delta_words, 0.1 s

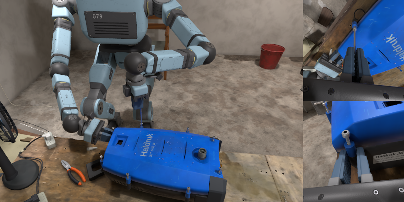R -173 641 658, 95 27 -17, -18 0 -98, 15. L -59 493 679, 0 100 0, 41 0 -91, 3. Camera 742, -1 57 82, 100 1 0

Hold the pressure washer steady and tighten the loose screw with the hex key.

R right 0 tipaway 0 close 15 L right 1 cw 1 close 3
